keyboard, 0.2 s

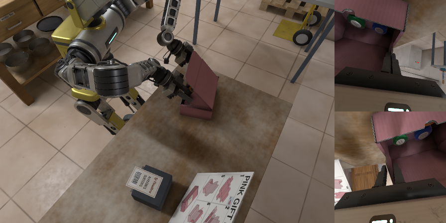R 80 715 565, 75 63 -21, 29 -2 96, 20. L 132 716 749, 75 63 -20, 25 2 97, 2. Base. Camera 846, -2 82 57, 100 2 0

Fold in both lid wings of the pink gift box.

R> a8 r6 w1 z3 L> x2
